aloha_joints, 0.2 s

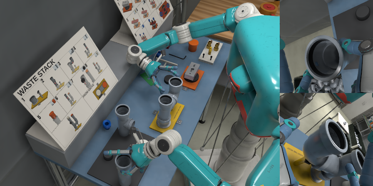R joints 51 32 -42 69 129 -106 -7, 386 -115 168, -74 62 -27, 62 78 8, 108, tips 0 -60 123, 94 0 111, 0 61 123, -94 0 111. L joints 47 53 -38 104 -141 70 -45, 602 280 172, 70 -7 -71, -10 -100 0, 48, tips 0 33 122, 90 0 114, 0 -28 123, -87 0 116. Torso joints 423. Base. Camera 571 800 1149, -3 -66 -75, -100 5 0
[0.812, 0.921, -0.670, 1.819, -2.465, 1.227, -0.777, 0.38, 0.000, 0.033, 0.122, 0.090, 0.000, 0.114, 0.000, -0.028, 0.123, -0.087, 0.000, 0.116, 0.895, 0.551, -0.727, 1.207, 2.249, -1.855, -0.119, 0.85, 0.000, -0.060, 0.123, 0.094, 0.000, 0.111, 0.000, 0.061, 0.123, -0.094, 0.000, 0.111, 0.423, 0.000, 0.000, 0.000]

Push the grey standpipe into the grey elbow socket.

[0.852, 0.947, -0.650, 1.834, -2.395, 1.251, -0.814, 0.26, 0.000, -0.002, 0.103, 0.085, 0.000, 0.117, 0.000, 0.019, 0.083, -0.086, 0.000, 0.117, 0.844, 0.613, -0.699, 1.311, 2.249, -1.749, -0.022, 0.86, 0.000, -0.060, 0.123, 0.097, 0.000, 0.108, 0.000, 0.061, 0.123, -0.097, 0.000, 0.108, 0.423, 0.000, 0.000, 0.000]
